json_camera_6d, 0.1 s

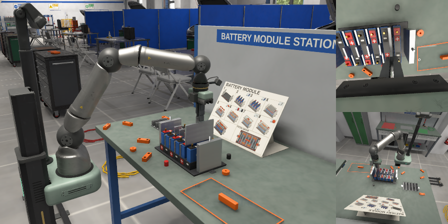R 135 23 1278, 2 95 31, 52 26 -81, 6. Base. Camera 634, -2 -95 -31
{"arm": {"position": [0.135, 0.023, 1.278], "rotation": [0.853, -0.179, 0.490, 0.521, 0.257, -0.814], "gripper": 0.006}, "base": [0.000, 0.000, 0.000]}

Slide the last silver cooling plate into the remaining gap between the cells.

{"arm": {"position": [0.136, 0.030, 1.281], "rotation": [0.853, -0.179, 0.489, 0.521, 0.258, -0.814], "gripper": 0.000}, "base": [0.000, 0.000, 0.000]}
